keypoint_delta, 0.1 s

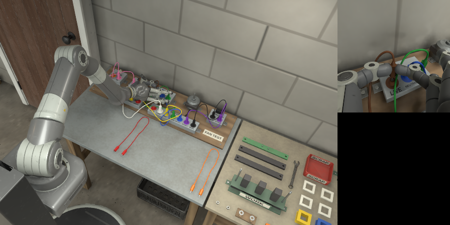R 9 1202 1181, 74 34 58, 62 0 -78, 5, tips 0 -16 158, 30 95 176, 0 12 160, -30 95 176. Base. Camera 1289, 5 77 64, 100 -6 0

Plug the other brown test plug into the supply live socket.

R495501496502500495496500503t500509495i500500500m500485491r500500500 B500500500
